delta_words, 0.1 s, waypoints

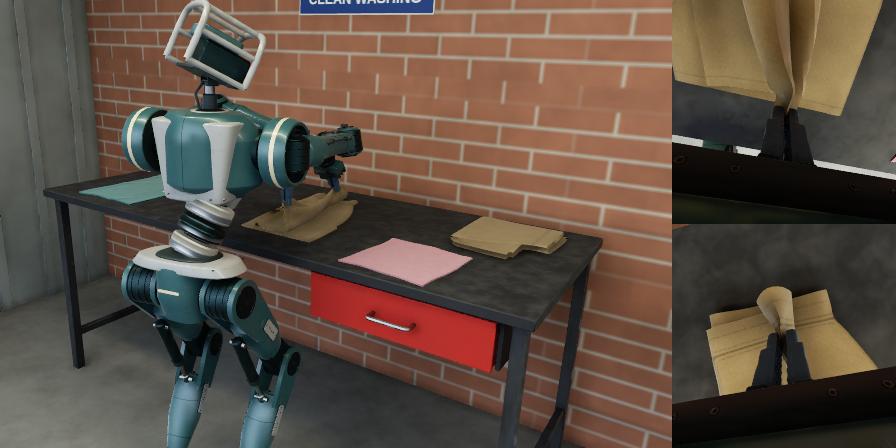R 12 510 2158, 27 87 41, 84 0 -55, 7. L -141 471 1791, 1 100 0, 84 0 -55, 4. Base. Camera 1377, 1 29 96, 100 -3 0

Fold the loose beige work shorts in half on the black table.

R left 11 up 14 away 8 tipaway 0 close 2 L left 21 up 36 away 13 tipaway 0 close 4 B500500500
